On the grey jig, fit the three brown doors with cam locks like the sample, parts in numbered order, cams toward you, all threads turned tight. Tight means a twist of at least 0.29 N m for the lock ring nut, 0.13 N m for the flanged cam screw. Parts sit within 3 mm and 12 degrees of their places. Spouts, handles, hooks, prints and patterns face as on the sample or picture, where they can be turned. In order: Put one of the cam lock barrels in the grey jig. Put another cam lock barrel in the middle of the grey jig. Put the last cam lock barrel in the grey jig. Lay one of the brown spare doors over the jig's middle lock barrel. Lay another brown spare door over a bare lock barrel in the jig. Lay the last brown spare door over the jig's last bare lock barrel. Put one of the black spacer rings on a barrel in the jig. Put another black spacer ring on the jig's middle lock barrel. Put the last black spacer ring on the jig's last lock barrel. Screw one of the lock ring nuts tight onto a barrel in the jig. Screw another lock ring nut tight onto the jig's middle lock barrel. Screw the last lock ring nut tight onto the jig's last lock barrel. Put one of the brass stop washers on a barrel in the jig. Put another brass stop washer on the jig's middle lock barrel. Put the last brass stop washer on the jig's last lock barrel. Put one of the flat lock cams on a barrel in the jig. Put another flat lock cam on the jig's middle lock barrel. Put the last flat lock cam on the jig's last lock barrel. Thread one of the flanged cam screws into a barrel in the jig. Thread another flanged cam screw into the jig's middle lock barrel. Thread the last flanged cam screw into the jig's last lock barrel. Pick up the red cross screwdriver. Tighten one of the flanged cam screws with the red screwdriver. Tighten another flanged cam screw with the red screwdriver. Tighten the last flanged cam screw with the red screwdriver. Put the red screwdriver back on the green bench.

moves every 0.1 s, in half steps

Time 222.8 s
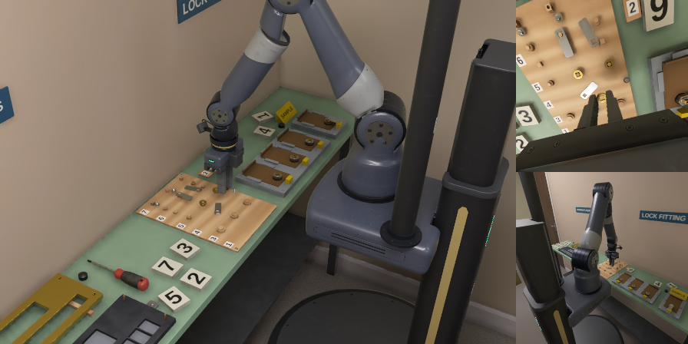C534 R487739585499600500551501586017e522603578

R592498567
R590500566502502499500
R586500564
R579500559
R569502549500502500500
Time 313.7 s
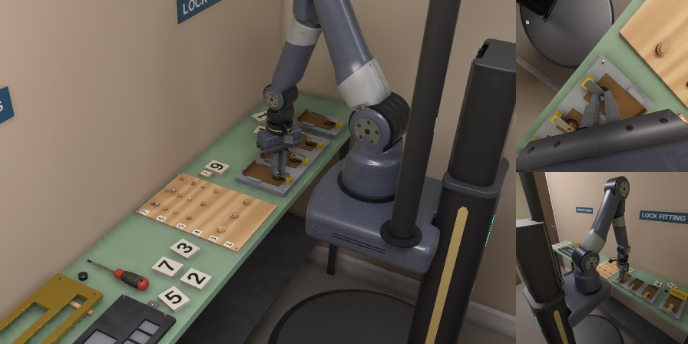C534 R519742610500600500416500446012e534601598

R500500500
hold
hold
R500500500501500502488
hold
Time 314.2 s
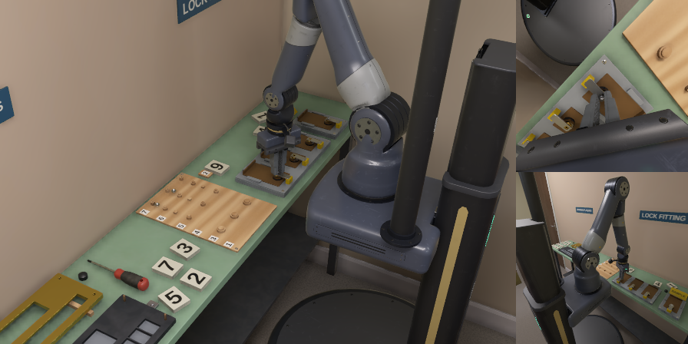C534 R519742610500600501417500445007e534601598

hold
R503498500
R503498500500522500500
R502500499500562500500
R502500499500594500500
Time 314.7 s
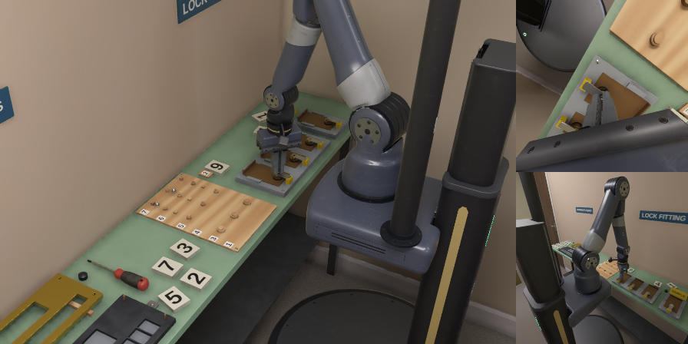C534 R519742610500600501404500472006e534601598

R502500499500606500500
R502500499500608500500
R502500499499608498500
R500500500499592498500
R501500502500566500500
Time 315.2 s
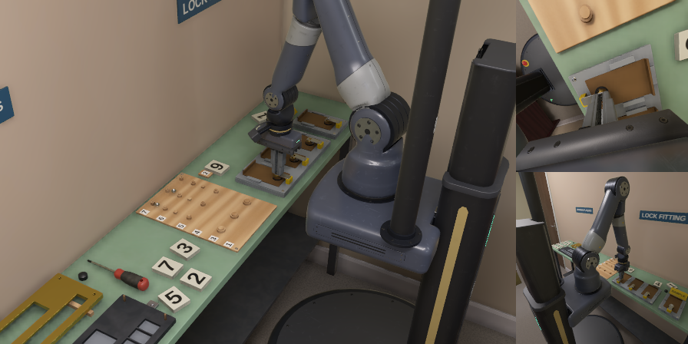C534 R519742610500600500420500560006e534601598

R501500502500544500500
R500500500500536500500
R500500500500534500500
R500500500500536500500
R500500500500548500500
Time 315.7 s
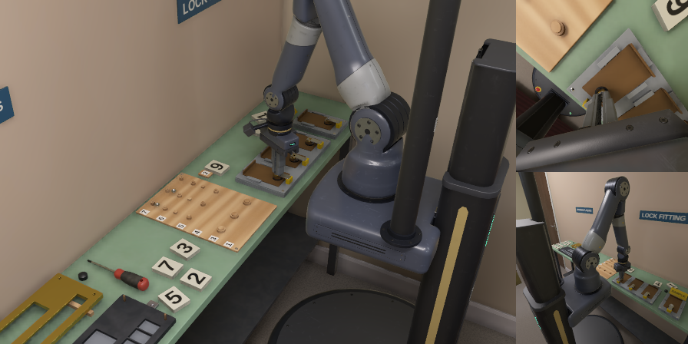C534 R519742610500600500447500585006e534601598

R500500500502576499500
R500500500502598499500
R500500500500608500500
R501500502500606500500
R501500502502608499500
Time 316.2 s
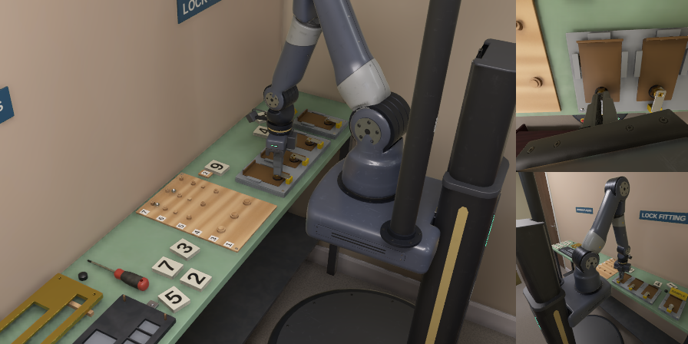C534 R519742610500600500535500594006e534601598

R500500500502608499500
R500500500500606500500
R500500500500594500500
R501500502500564500500
R501500502500542500500
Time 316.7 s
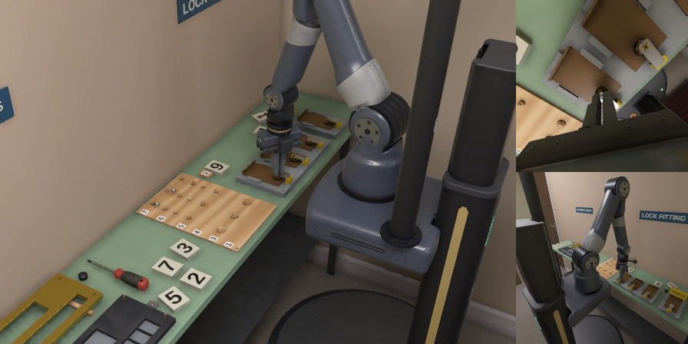C534 R519742610500600500591500541006e534601598

R501500502500536500500
R501500502502536499500
R501500502502534499500
R501500502500548500500
R501500502500576500500
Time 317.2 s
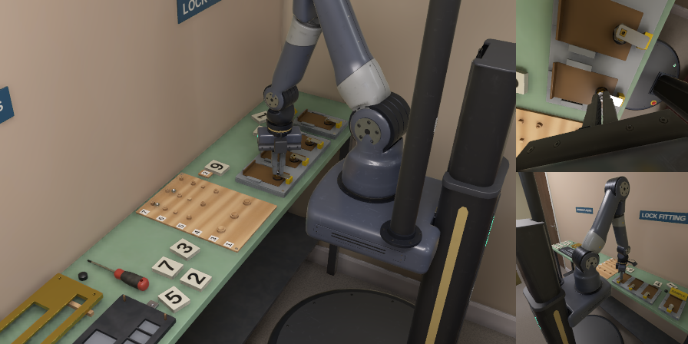C534 R519742610500600500600500500006e534601598

R501500502502598499500
R501500502502604499500
R503500500502608499500
R503500500500608500500
R503500500500608500500
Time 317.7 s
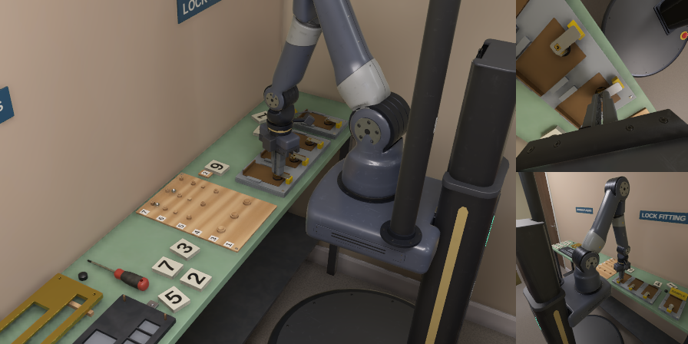C534 R519742610499600500556501417006e534601598

R503500500500606497500
R503500500500606497500
R503500500500608500500
R502500499500588500500
R502500499500546500500
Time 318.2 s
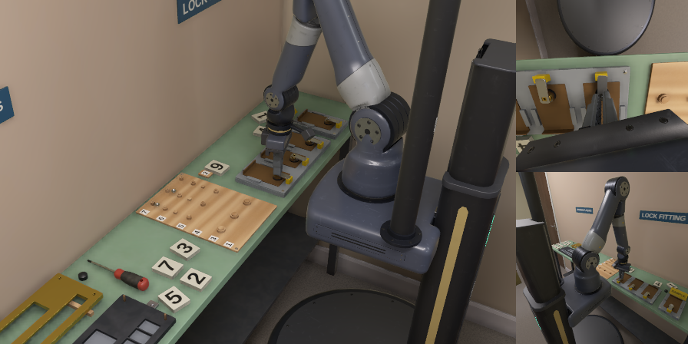C534 R519742610500600500471500404006e534601598

hold
hold
R503500500500500500510
hold
hold
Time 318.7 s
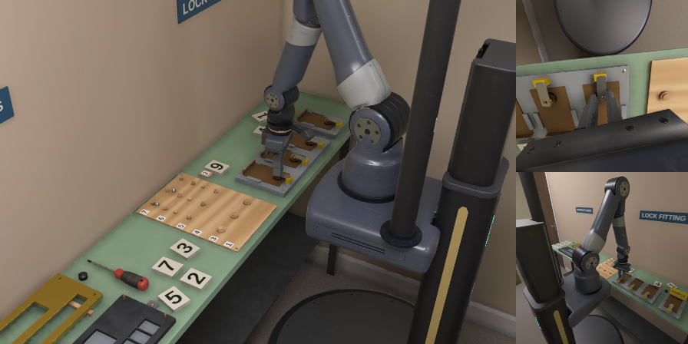C534 R519742610500600500469500405016e534601598

hold
hold
R500500500
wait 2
R497490500500486500500
R490480497500470500503
R476482490500452500500
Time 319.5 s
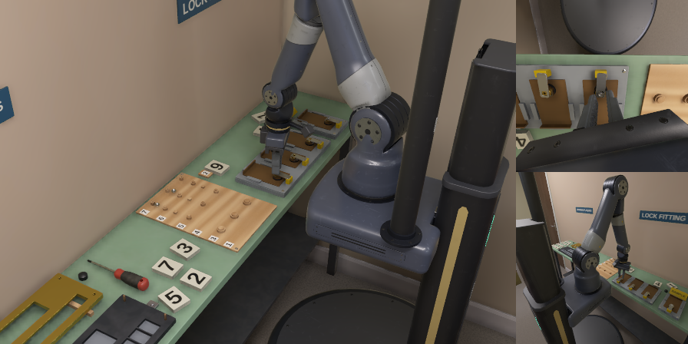C534 R518740609500600500484500401019e535600596

R458488483500436500500
R442494478500424500500
R434496474500418500500
R423498469498416501500
R417500466498414501500
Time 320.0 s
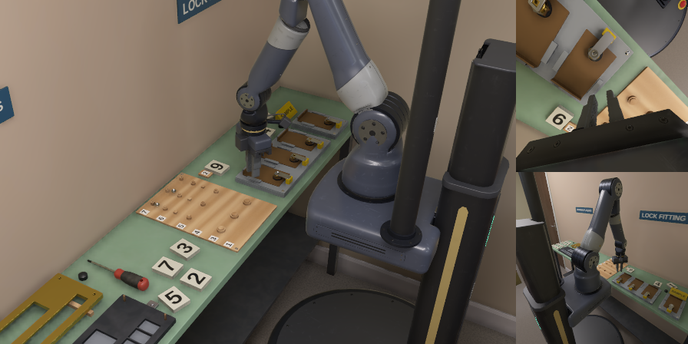C534 R500739602500600500554500416019e529601589

R411500465498414501500
R410500464500412500500
R413500464500414500500
R414500466498416501500
R411498465498414501500
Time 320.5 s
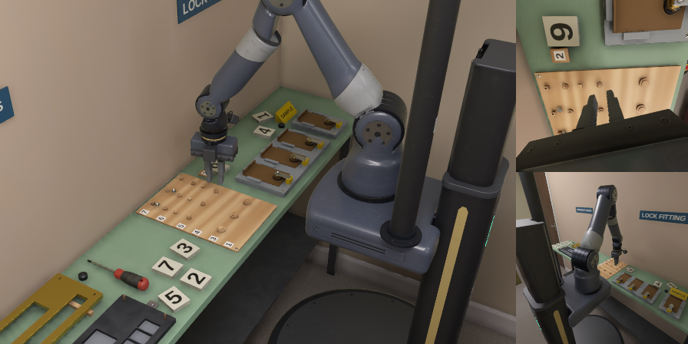C534 R476739592500600501598500482019e518607582

R414498466498414501500
R413500464498412501500
R415500468498416501500
R417502466498414501500
R423504469498416501500
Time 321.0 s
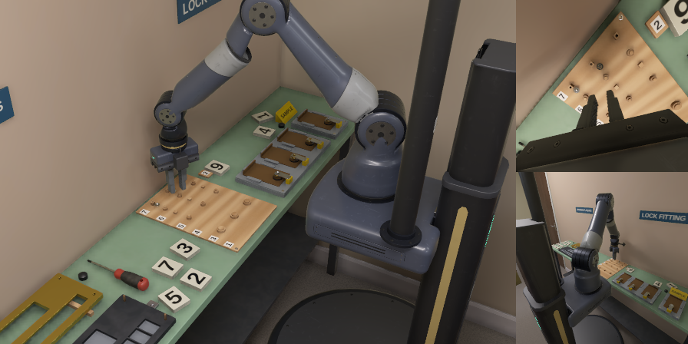C534 R452739583500600500581500559019e508616576

R438510476498428501500
R452514481500440500500
R472518488500456500500
R486518495498472501500
R497512500498488501500
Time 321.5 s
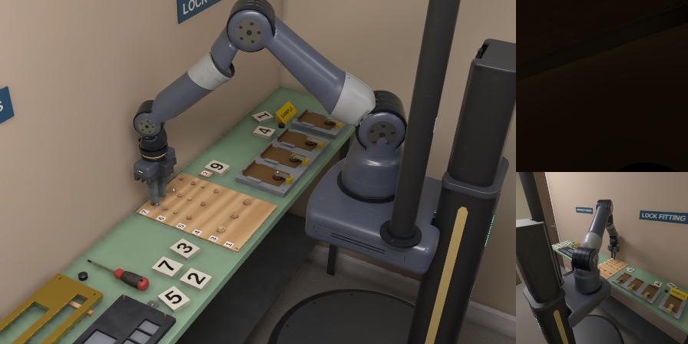C534 R442744579501600500549500587019e501624574

hold
R503498500501500502500
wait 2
R501498502
hold
R503504500
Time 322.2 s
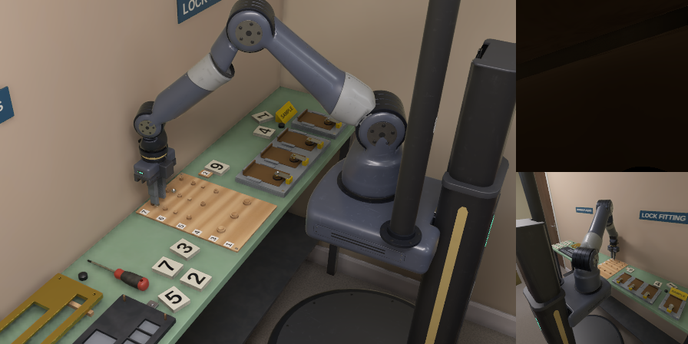C534 R442744579500600500549500587019e501624574

R503512500
R503518500
R501516502
R501510502
hold
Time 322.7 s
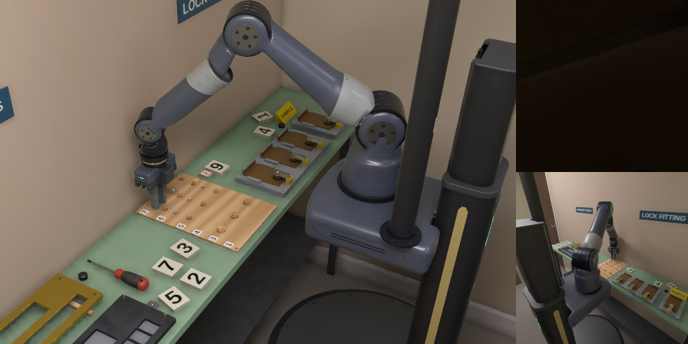C534 R442748579500600500549500587019e499626574

hold
R503498500500500500481
hold
hold
hold
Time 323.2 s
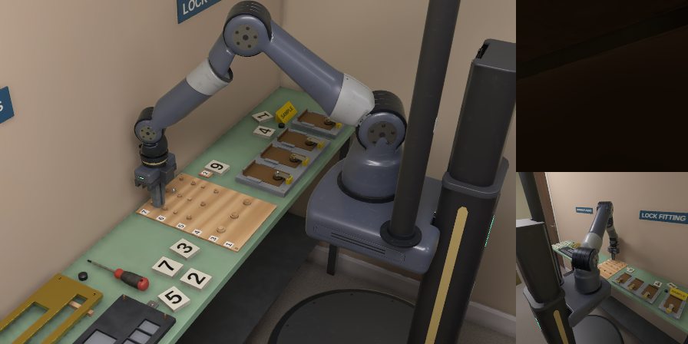C534 R442748579500600500549500587006e499626574

hold
hold
R502486499
R504470502498498501500
R514458509498488501500
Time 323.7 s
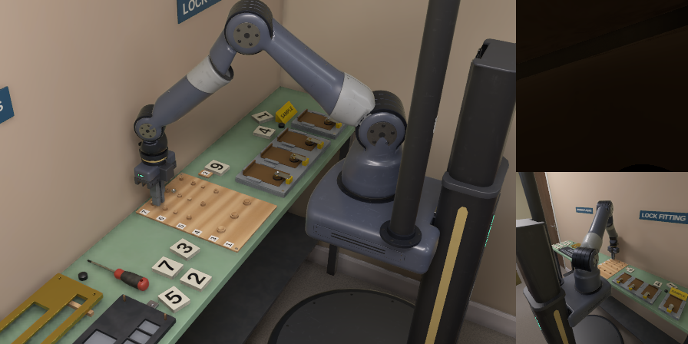C534 R443745579500600500548500588006e500625574

R530456518500478500500
R550464528500466500500
R568476540500454500500
R583488551500442500500
R591494555500438500500
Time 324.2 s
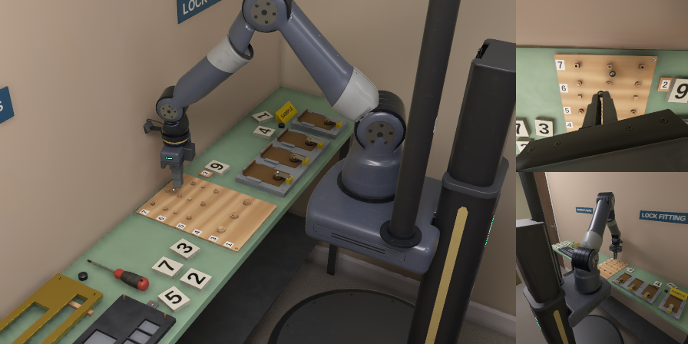C534 R457737588499600500513500599006e510613579

R595498557499436498500
R595498557499436498500
R595498557500434500500
R594498555502436499500
R595500557502436499500
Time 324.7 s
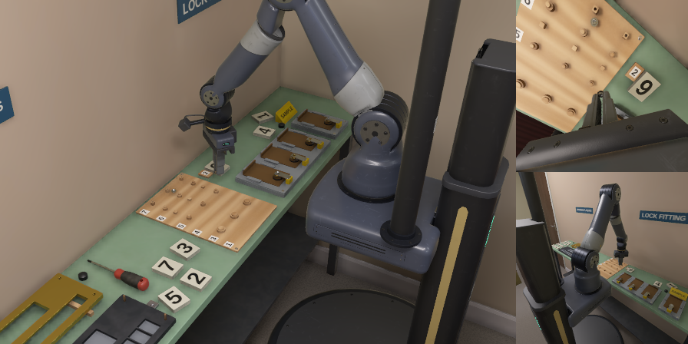C534 R482737603500600500455500589006e522606588

R596500559500434500500
R595498557500434500500
R593498557500436500500
R594498558500434500500
R593500557500434500500
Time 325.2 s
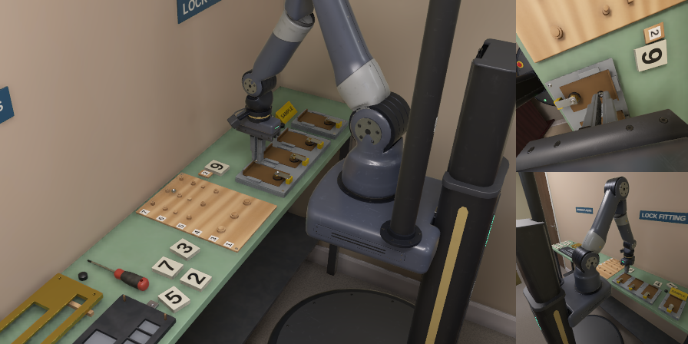C534 R508737619500600499412500548006e535601598

R591500555500434500500
R583500551500436500500
R570502543502444499500
R557506535503452500500
R538510522500466500500
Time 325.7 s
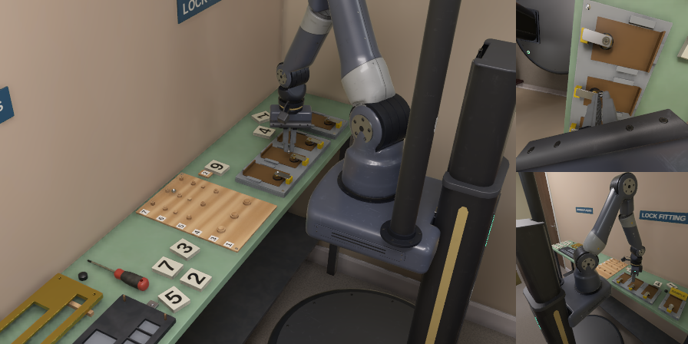C534 R529738632500600500400500496006e546600607

R522512514500480500500
R510508507502490499500
hold
hold
hold
